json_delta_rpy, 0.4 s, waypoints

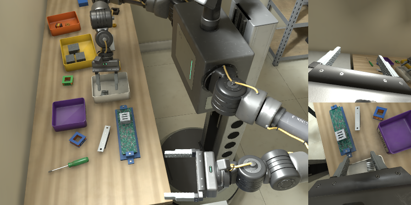R 440 -91 108, 10 52 -85, 98 -19 0, 63. L 333 477 328, 96 -28 -7, -28 -96 -1, 110. Base. Camera 453 827 1049, -15 -63 -76, -97 24 -1

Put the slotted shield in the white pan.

{"right": {"position": {"x": -47.4, "y": 108.7, "z": -14.3}, "rotation": {"roll": 0.1, "pitch": -0.1, "yaw": 6.8}, "grip": 0.60}, "left": {"position": {"x": 0.3, "y": 0.4, "z": -0.3}}, "base": {"forward": 0.1, "left": 0.0, "turn_left": 0.0}}
